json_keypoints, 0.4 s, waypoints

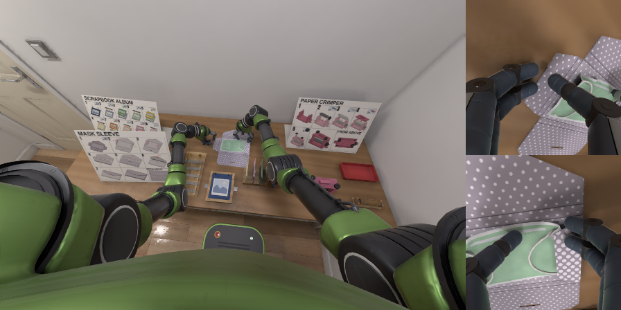R 680 0 26, 0 -4 -100, -7 -100 4, 46, tips 0 -32 146, 12 31 147, -12 31 146. L 646 197 29, 24 -31 -92, 46 -80 39, 10, tips 0 14 145, 12 -13 146, -12 -13 146. Base. Head 6 60. Camera 101 8 826, 49 5 -87, 10 -99 0
{"right": {"points": [680.1, 4.6, 146.0, 682.5, 33.2, 24.9, 677.9, -32.5, 27.2], "thumb": [0.0, -32.3, 145.6], "index": [11.5, 30.7, 146.6], "middle": [-11.5, 30.7, 146.5]}, "left": {"points": [617.6, 234.4, 139.7, 653.1, 185.5, 35.0, 639.5, 209.1, 23.5], "thumb": [0.0, 13.7, 145.2], "index": [11.5, -13.2, 146.3], "middle": [-11.5, -12.9, 146.3]}, "base": [0.0, 0.0, 0.000], "head": [0.103, 1.048]}

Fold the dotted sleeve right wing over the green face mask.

{"right": {"points": [691.0, 2.3, 144.6, 699.7, 26.0, 22.7, 676.8, -35.9, 26.9], "thumb": [0.0, -32.4, 145.7], "index": [11.5, 30.8, 146.7], "middle": [-11.5, 30.9, 146.8]}, "left": {"points": [617.0, 233.4, 128.4, 653.4, 184.6, 23.9, 639.6, 208.4, 12.2], "thumb": [0.0, 13.9, 145.3], "index": [11.5, -13.6, 146.1], "middle": [-11.5, -13.0, 146.3]}, "base": [0.1, -0.1, 0.000]}
